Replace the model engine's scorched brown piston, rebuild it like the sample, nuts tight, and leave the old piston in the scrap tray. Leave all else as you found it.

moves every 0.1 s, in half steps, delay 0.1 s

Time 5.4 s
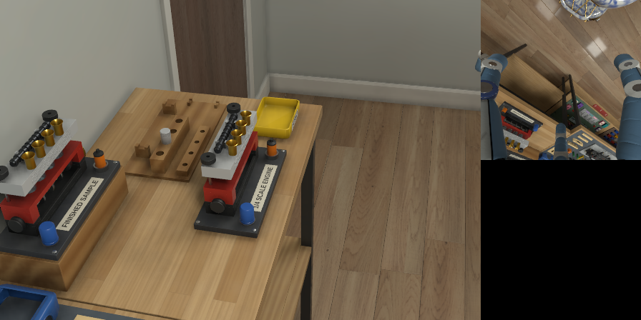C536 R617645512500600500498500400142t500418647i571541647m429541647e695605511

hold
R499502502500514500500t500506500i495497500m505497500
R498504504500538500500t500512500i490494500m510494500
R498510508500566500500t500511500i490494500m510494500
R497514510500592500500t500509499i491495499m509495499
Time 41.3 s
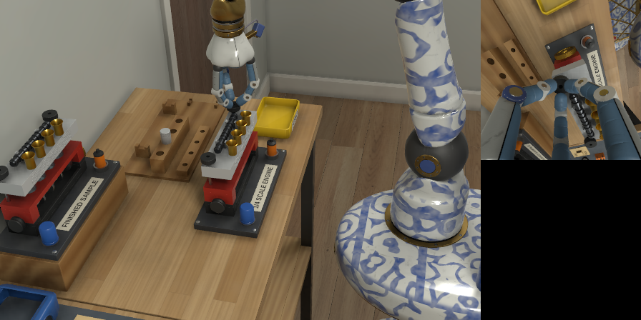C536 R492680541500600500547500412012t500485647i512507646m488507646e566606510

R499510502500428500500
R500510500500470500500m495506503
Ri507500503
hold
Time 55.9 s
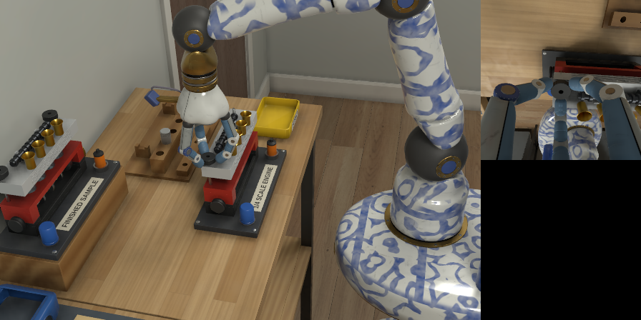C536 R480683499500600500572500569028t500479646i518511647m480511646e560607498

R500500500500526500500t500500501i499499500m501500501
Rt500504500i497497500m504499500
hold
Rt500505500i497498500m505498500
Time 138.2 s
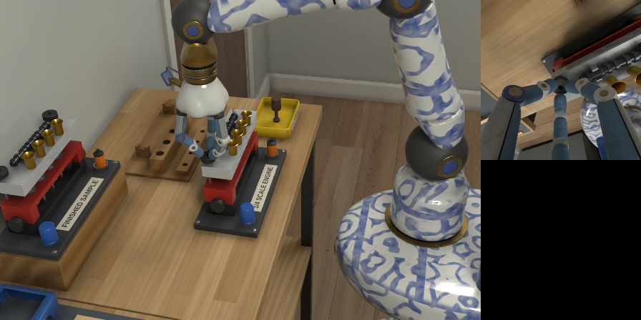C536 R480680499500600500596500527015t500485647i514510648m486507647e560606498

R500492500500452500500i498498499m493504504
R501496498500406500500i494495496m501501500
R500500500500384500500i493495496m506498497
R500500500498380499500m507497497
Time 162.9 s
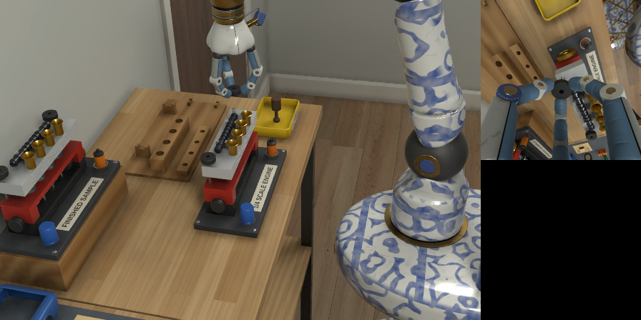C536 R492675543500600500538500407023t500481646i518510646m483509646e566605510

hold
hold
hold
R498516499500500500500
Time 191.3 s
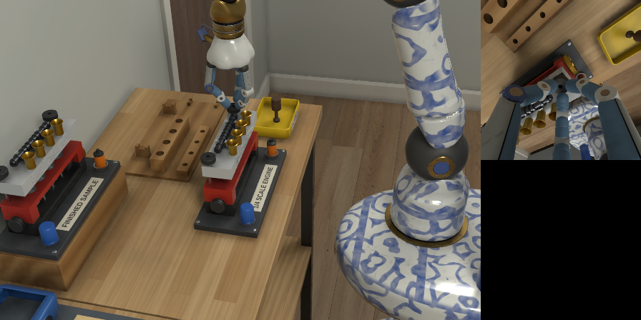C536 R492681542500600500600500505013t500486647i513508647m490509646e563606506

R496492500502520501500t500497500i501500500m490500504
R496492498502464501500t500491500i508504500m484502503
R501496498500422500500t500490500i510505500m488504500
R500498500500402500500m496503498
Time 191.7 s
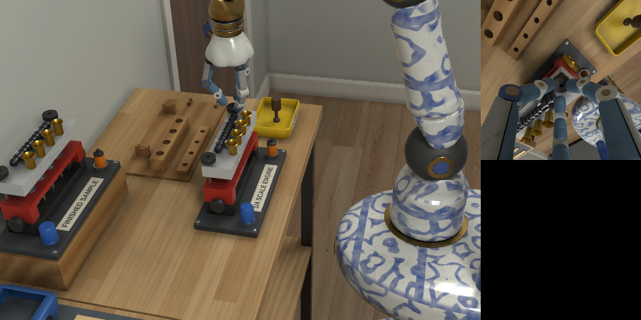C536 R491680541500600500600500506025t500480647i515510646m479510649e563606506

R499500502500398500500m501502497
R500500500500398500500
R500502500500406500500
R500510500500440500500
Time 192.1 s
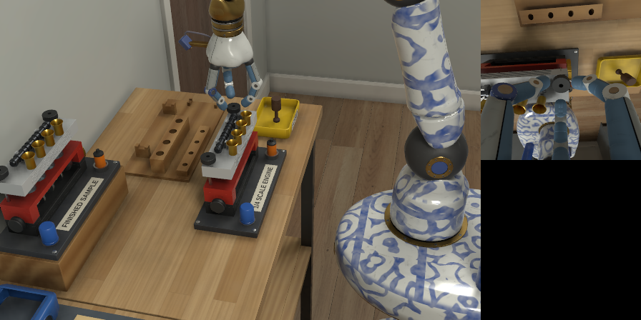C536 R491680541500600500569500572034t500475647i521513647m478512646e564606506

R502520501
R500520500
R500514500t500504500i498498500m502499500
R500506500500500500500t500506500i496497500m504498500
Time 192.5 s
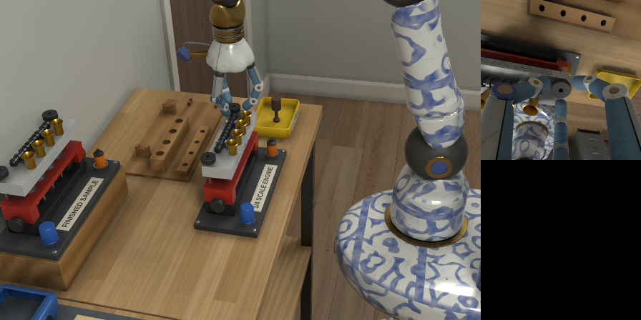C536 R491683542500600500555500583034t500475647i521513647m478513646e564606507

Rt500506500i496497500
Rt500505500i495498500m504498500
R500498500500504500500t500501499i499499500m504498500
R500500500500518500500t500503499i498499499m501499500
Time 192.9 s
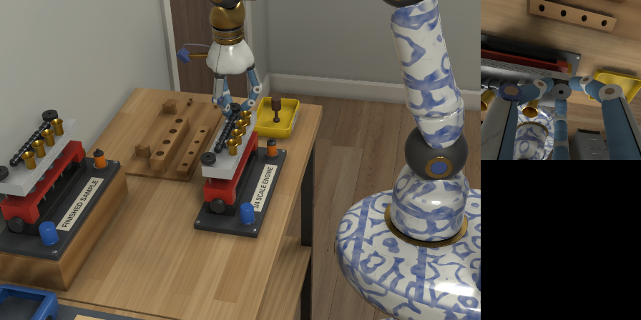C536 R491684541500600500556500583025t500480647i518510647m482511647e563606507

R500500500500534500500t500511495i488493493m511494494
R500500500500542500500t500518491i478488487m519488488
R502500501500542500500t500516492i480489489m517488489
R502498501500544500500t500516492i479490488m517487489
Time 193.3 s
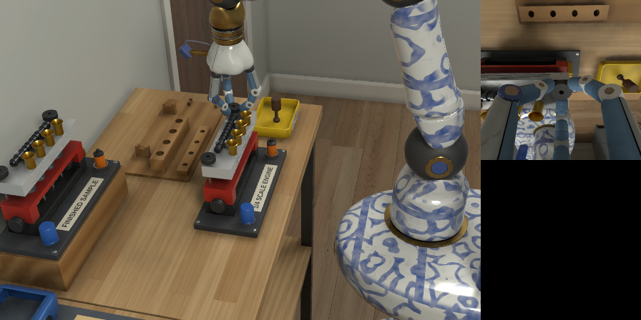C536 R491684541500600500574500567021t500482646i517508646m484511646e563606506

R500498500500544500500
R500498500500544500500t500519491i475489486m519486488
R502498501500540500500t500521489i473488483m522484485
R502498501500524500500t500523487i470487481m524482483
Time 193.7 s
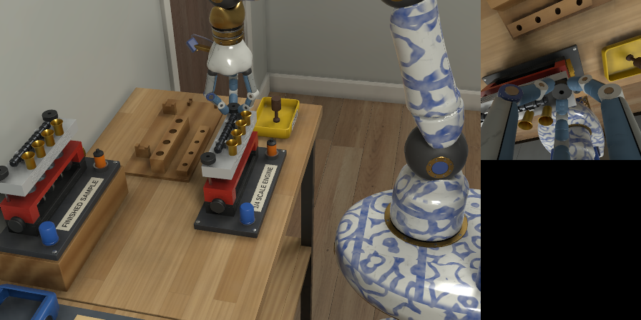C536 R491684541500600500592500540021t500482646i517508646m485511645e563606506

R502498501500510500500t500521489i473488484m521483485
Rt500523487i471487481m523482483
hold
Rt500518491i477490487m519486488
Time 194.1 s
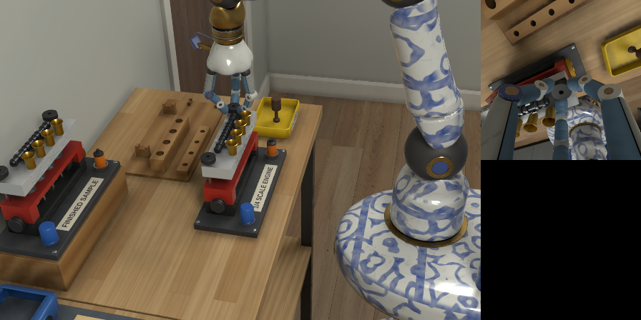C536 R491684542500600500595500533021t500482646i517508646m484510645e563606506

R500498500500498500500t500506498i492496497m507495497
R500498500500492500500t500499500i501500500m499500500
R500500500500464500500t500499500m499500500
R500500500500432500500t500499499i501501499m499501499
R500500500500416500500t500498499i502501499m499501499
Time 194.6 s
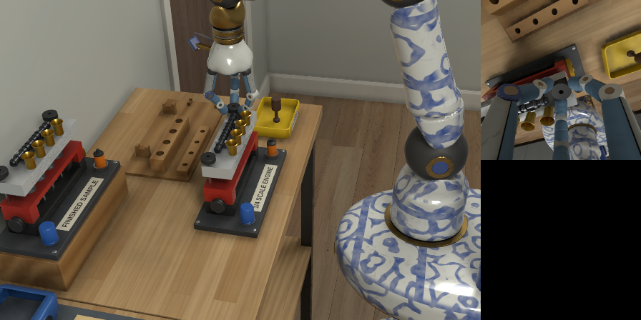C536 R491684542500600500590500543025t500480647i518509646m482511646e563606506

R502500501500418500500t500496500i503501500m498503500
R500500500500450500500t500497500m498502500
R500500500t500502500i498500501m500499501
R500500500500498500500t500505500i496499500m502498501
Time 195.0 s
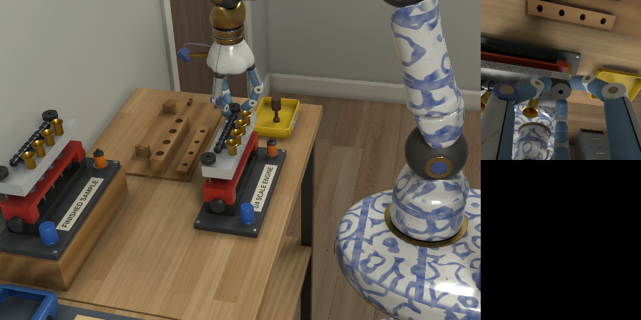C536 R492684542500600500556500583031t500477646i521511646m480513646e563606507

hold
Rt500504500i496498500m504497500
R500500500500504500500t500501500i499500500m501499500
R500500500500514500500t500508496i490494495m510494495
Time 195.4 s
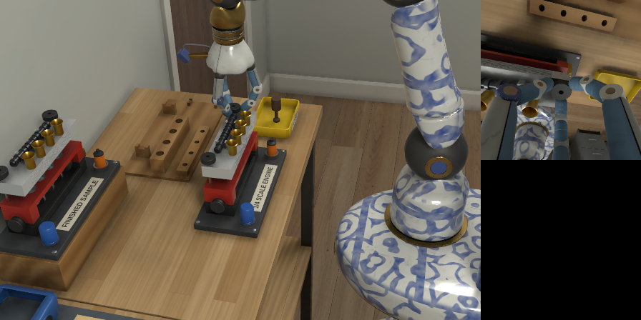C536 R491684541500600500555500583025t500480647i518510647m482511647e563606507

R500500500500526500500t500516492i481489489m519489489
R500500500500534500500t500520489i476486484m523486484
R500498500500534500500t500516492i479489487m519487488
R500498500500534500500t500515493i479491489m516487490
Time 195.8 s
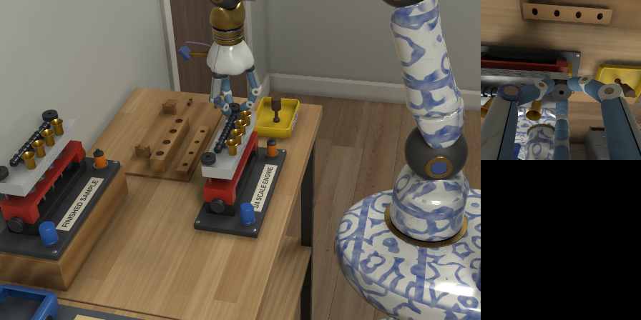C536 R491684541500600500569500573021t500482646i517508646m485511646e563606507

R499498502500536500500t500517491i476490486m518485488
R499498502500534500500t500519490i473489484m521483486
R500498500500534500500t500522488i471488481m523482483
R502498501500534500500m523481483
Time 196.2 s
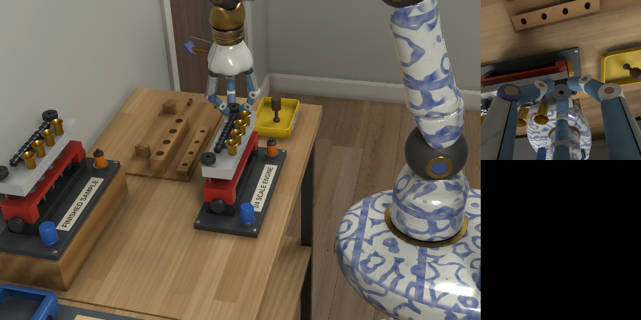C536 R491684541500600500585500553021t500482646i517508646m485511645e563606506

R502498501500532500500
R502498501500522500500
hold
hold
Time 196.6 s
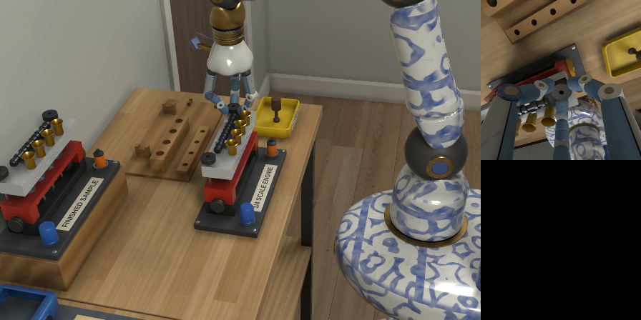C536 R491684541500600500594500534021t500482646i517508646m485511645e563606506

Rt500517491i477491487m518486488
Rt500506498i492497497m506495497
Rt500499500i501500500m499500500
R500494500t500499500i501501500m499500500
R500480500t500499500i501501500m499501500
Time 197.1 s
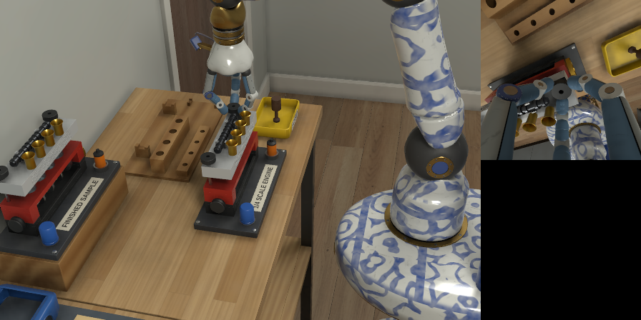C536 R492684541500600500594500533025t500480647i519508646m484512646e563606506

R500464500500498500500t500502499i498500499m501499499
R500458500500490500500
R499460497500476500500t500500499i499501500m500499500
R496452486500448500500t500498501m499499501
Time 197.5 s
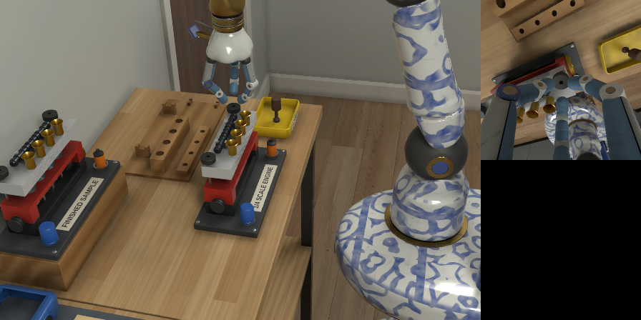C536 R491677541500600500592500538023t500481646i518508646m484511645e564605506

R493442476500420500500t500498501i500502501m498499501
R488440459500404500500
R484448446501398498500
R480460431501392498500
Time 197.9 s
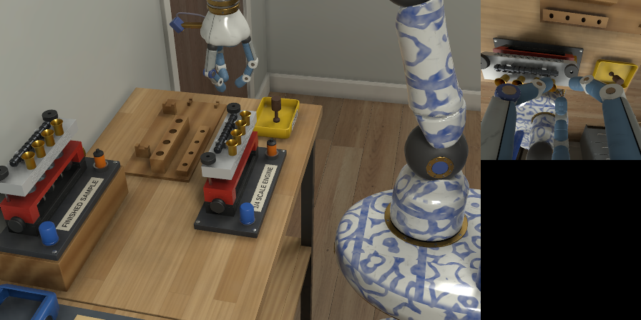C536 R490665535500600500555500584025t500479647i518510646m483510646e566605505

R478468422498390499500
R475476416498392499500
R473484411498394499500
R472490408498400499500
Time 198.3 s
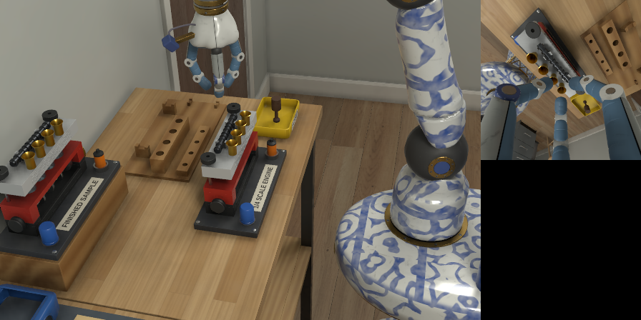C536 R485658517500600501477499597026t500479647i518510647m483510646e565605503

R474498413500406500500
R481518433500412500500
R488538455498416499500
R493562478498416499500
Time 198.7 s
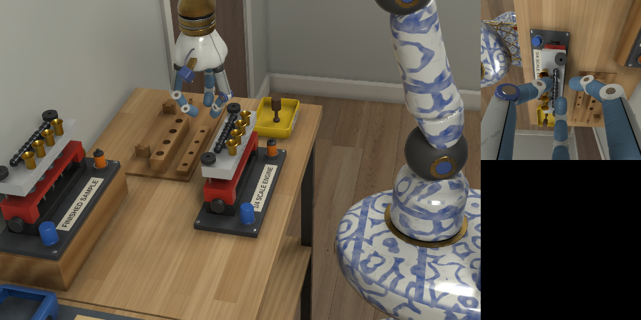C536 R480660501500600501420500560026t500479647i518510647m483510646e561606501

R497576494498420499500
R500562500499440502500
R500540500499462502500
R502518501500482500500
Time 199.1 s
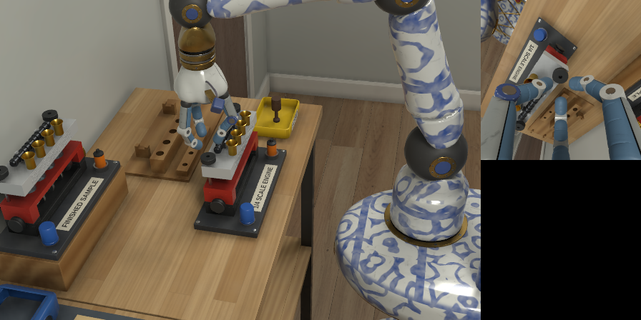C536 R480674499500600500401500513026t500479647i518510647m482510646e561606501

hold
R500500500500500500500
R500498500
R500500500t500503500i498499500m501499500
R502506501t500505500i496498500m503498500
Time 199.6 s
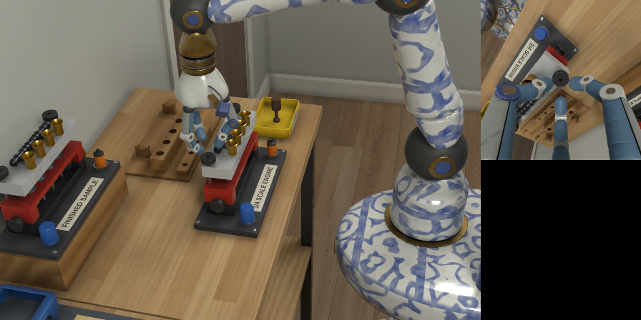C536 R480675499500600500400500508025t500479647i518510647m482510646e561606501

R502512501t500505500i496498500
R502512501t500504500i496498500m504498500
R500512500t500503499i496498498m503498499
R500512500t500510495i488493493m512493494
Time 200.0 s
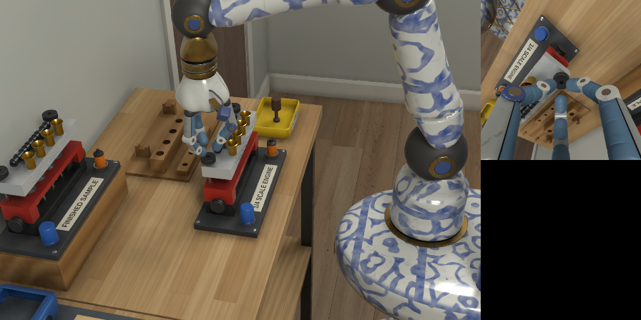C536 R480677499500600500400500508015t500485647i514508647m486508646e561606501

R500514500t500502499i498499499m502499499
R500516500t500505498i493496497m507496497
R500520500500506500500t500508496i489494494m510494494
R500514500500544500500t500495502i505503503m496503503
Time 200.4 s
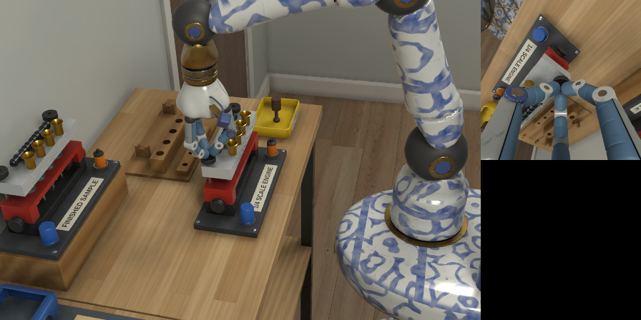C536 R480681499500600500400500509001t500491644i507504643m493504643e561606501

R500506500499584502500t500493504
R498506499499604502500
R499508497500608500500t500492504i505503503m494503503
R498508499500610500500t500492504i505503503m494502503
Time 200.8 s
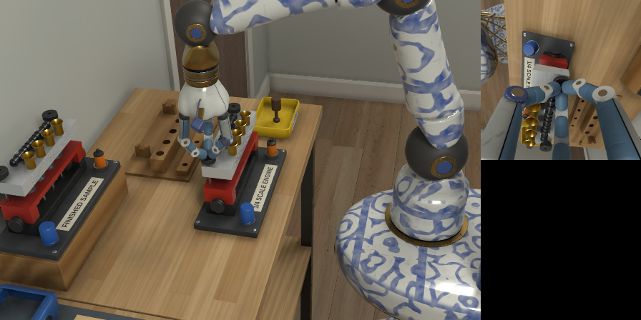C536 R480681499499600500422499563005t500491644i510505644m492506644e561606500

R498508499500610500500t500491504i505504503m493502503
R499510497500608500500t500491504i505505503m492501503
R499510497500608500500t500490504i505505503m492501503
R499510497500608500500i505506504m492501504
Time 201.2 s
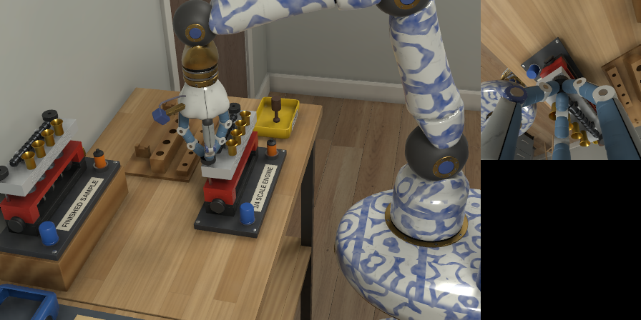C536 R480681499500600500491500600007t500489645i511505645m491508645e561606500

R498510499500610500500t500490505m491501504
R498510499500608500500t500490505i505506504m490500504
R499512497500606500500t500490504i505506503
R499512497500610500500i505506503m490499503
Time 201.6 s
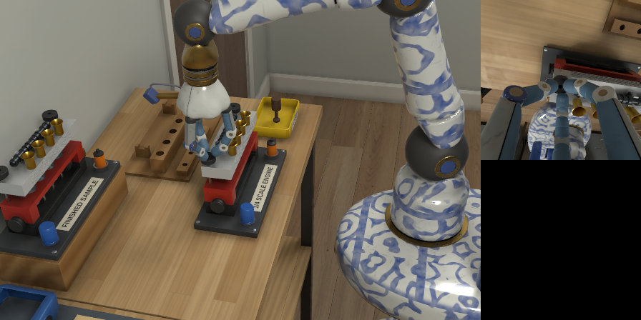C536 R480681499500600500565500576011t500487646i512506646m490508646e561606499

R498510499498602499500m490499503
R498502499498566499500t500498501i505507503m490499503
R499494497501518498500t500503498i507509503m488499503
R499492497500470500500t500499497i506503499m483503502
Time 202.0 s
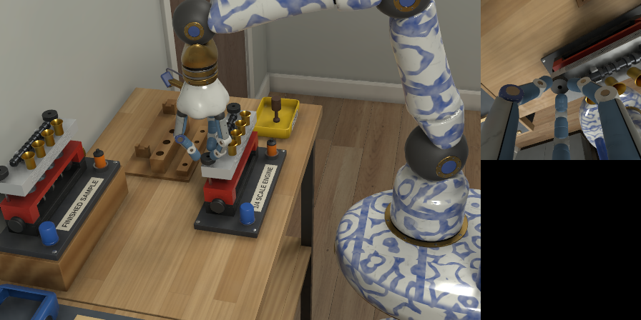C536 R480680499500600500596500528023t500479649i516511649m484507648e561606498

R501494498500434500500t500495498i505501498m494505499
R502498501500420500500i503499498m500504498
R500500500500418500500m504503498
R500500500500418500500
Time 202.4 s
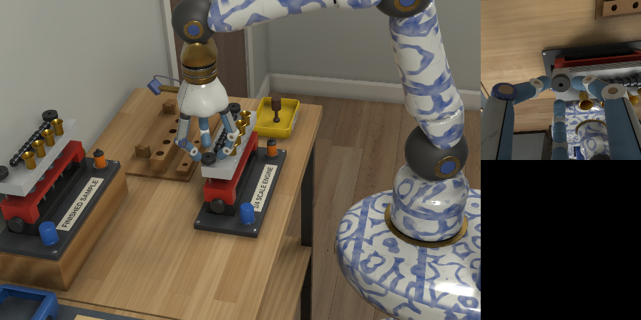C536 R480680499500600500573500568034t500475647i521513647m476512647e561606499

R500500500500420500500
R500510500500450500500
R500520500500482500500
R500520500
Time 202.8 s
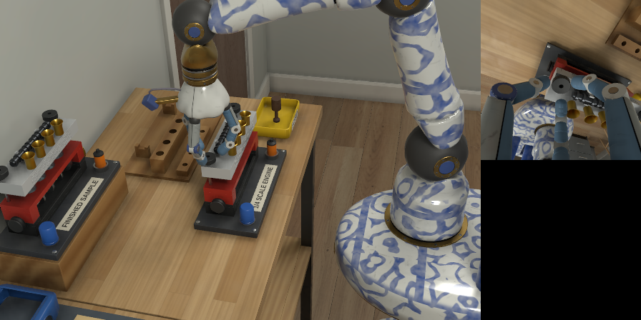C536 R480681499500600500535500594034t500475647i521512647m479513647e561606499

R500512500t500503500i497498500m502498500
R500506500t500505500i495497500m504497500
Rt500505500
Rt500505500i496498500m504498500
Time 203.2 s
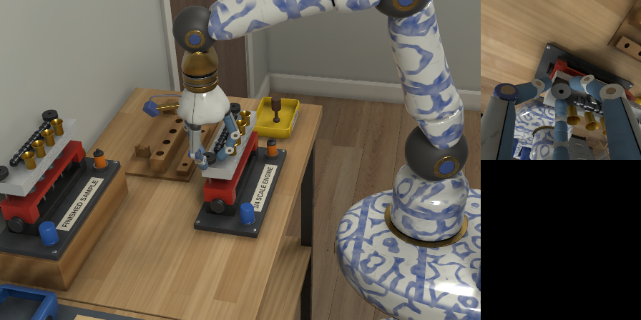C536 R480683499500600500535500594027t500479647i518511647m481511647e560606499

R500500500500504500500t500503499i495497498m504498499
R500500500500520500500t500509496i487492493m511493494
R502500501500534500500t500514492i480488488m518489489
R502500501500540500500t500514492i480489488
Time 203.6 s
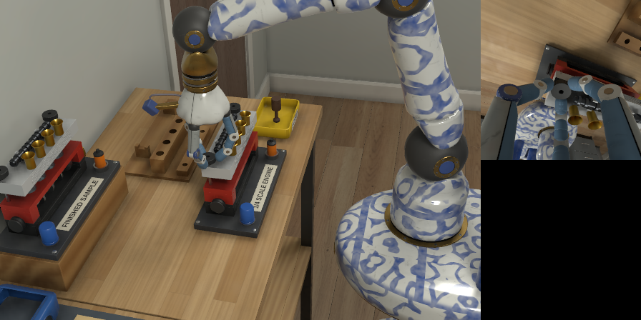C536 R480684499500600500544500590023t500481646i517509647m484510646e560606499

R500498500500542500500t500516492i477490487m518487489
R500498500500544500500t500519491i474489484m520486487
R500498500500544500500t500521489i471487481m523484484
R500498500500544500500t500521488i470486480m524483482
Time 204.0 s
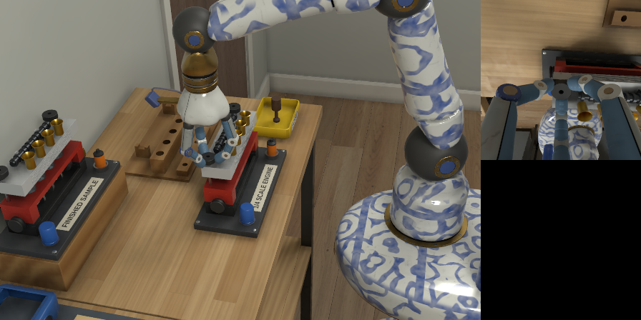C536 R480684499500600500569500572021t500482646i517508646m485510645e560606499

R502498501500540500500
R502498501500526500500m524483483
hold
hold
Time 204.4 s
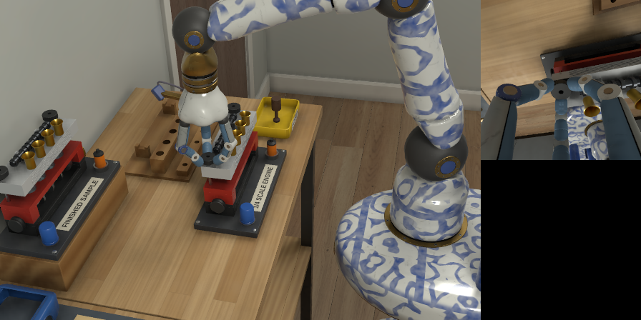C536 R480684499500600500584500554021t500482646i517508646m484510645e560607498

Rt500516492i477490487m519487488
R500498500500494500500t500506498i492496497m507495497
R500498500500464500500t500499500i501500500m499500500
R500498500500432500500t500499500i501500500m499501500
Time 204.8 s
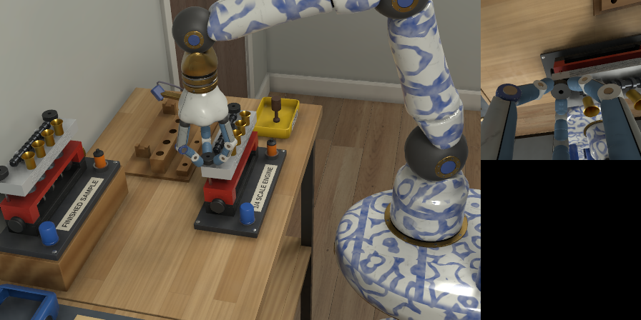C536 R480684499500600500581499558023t500481646i517509647m484510646e560607498

R500498500500418500500t500498499i502500499m499501499
R502500501500420500500t500498499i502500499m499502499
R502500501500450500500t500497500i502501500m499502500
Rt500501501i498500500m500500501
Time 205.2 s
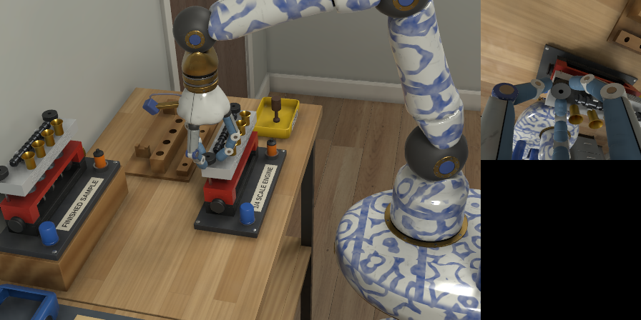C536 R480684499500600501538500592028t500478645i520510646m481511645e560606499

R498500499500498500500i496499500m502499501
R500500500500498500500t500504501m502498501
R500500500500500500500t500504500i499500500m503498500
R500500500500504500500t500503498i495498498m504497498
